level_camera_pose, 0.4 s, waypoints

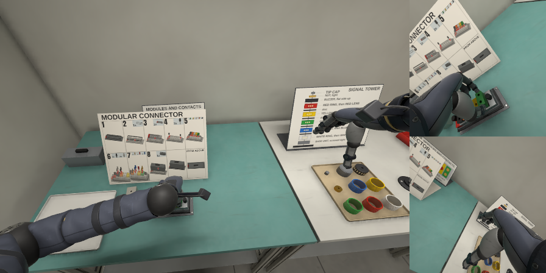R 326 318 310, 0 100 0, -10 0 99, 96, tips 15 -12 123, 21 106 124, 4 106 125, -13 107 122, -28 104 102. L -92 585 307, 1 100 0, 8 0 -100, 17, tips 15 -25 124, 15 -69 125, 7 -45 63, -10 -43 56, -22 -42 51. Base. Head -6 43. Camera 655, 0 68 73, 100 0 0
R582580328500600500490500599096t500500500i500500500m500500500r500500500l500500500 L477646327501600500508500400017t500500500i500500500m500500500r500500500l500500500 B500500500 E500500

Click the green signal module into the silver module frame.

L477647326501600500508500400002t502476492i503523493l501501501
